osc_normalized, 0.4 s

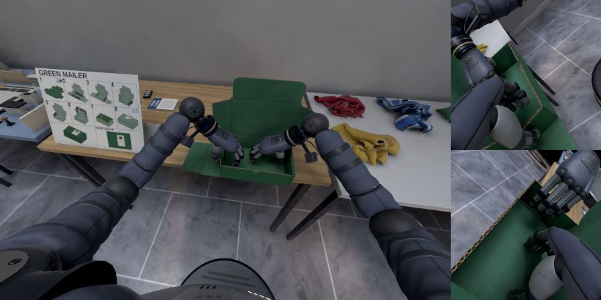R 523 -90 797, 6 2 -100, -3 100 2, 76, tips 15 0 124, 21 92 126, 4 92 125, -13 93 121, -28 94 107. L 479 58 834, 0 0 -100, 7 100 0, 46, tips 15 -16 124, 21 -76 125, 4 -77 125, -12 -77 122, -27 -79 109. Base. Head 8 49. Camera 124 11 1302, 66 9 -75, 14 -99 0

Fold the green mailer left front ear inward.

[0.012, 0.007, 0.082, -0.009, -0.017, -0.002, -0.54, 0.000, 0.000, 0.000, 0.000, 0.000, 0.000, 0.000, 0.000, 0.000, 0.000, 0.000, 0.000, 0.000, 0.000, 0.000, 0.001, -0.003, 0.003, 0.000, 0.000, 0.000, -0.09, 0.001, 0.006, -0.001, 0.000, 0.000, 0.000, 0.000, 0.000, 0.000, 0.000, 0.000, 0.000, 0.000, 0.000, 0.000, 0.000, 0.000, 0.000, 0.000, 0.000]
